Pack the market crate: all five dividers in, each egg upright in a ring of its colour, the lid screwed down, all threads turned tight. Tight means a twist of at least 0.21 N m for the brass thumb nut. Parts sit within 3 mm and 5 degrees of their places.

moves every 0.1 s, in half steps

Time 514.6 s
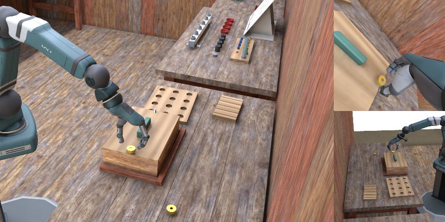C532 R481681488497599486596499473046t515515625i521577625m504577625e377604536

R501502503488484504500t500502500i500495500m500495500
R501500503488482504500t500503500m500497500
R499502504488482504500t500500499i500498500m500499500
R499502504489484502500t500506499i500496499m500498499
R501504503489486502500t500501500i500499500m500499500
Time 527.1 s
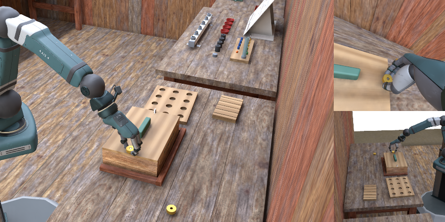C532 R481687488514598515573500432019t514529624i521562625m504565625e377604536

R496500495505510496500t509522493
hold
R498498496t504521493m501491497
hold
hold
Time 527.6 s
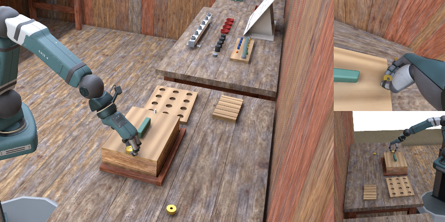C532 R481687488517597516570500429019t517529624i521561624m504565625e377604536

hold
hold
Rt503518494i499490497m500492497
Rt501508498i500496499m500497499
Rt500499500i500501500m500501500
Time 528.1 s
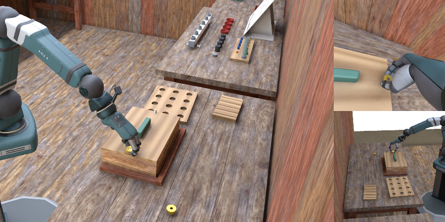C532 R481687487517597516570500429019t517529624i521562625m504565625e377604536

Rt500497500i500503500m500503500
Rt501496500i500505500m500505500
Rt500491500i500510500m500509500
Rt499492500i500509500m500507500
Rt498495500
